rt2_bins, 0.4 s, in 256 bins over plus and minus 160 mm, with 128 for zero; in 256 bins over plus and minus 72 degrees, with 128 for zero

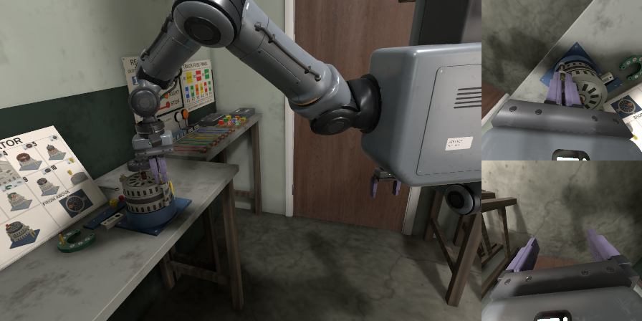R 480 -203 645, 0 0 -100, 0 100 0, 94. L 117 674 986, 1 0 -100, -16 99 -1, 9. Base. Camera -547 474 1288, 92 -3 -38, -6 -100 -7

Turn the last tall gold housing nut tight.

0 128 128 128 128 128 128 0 128 128 128 128 128 45 255 128 128 128
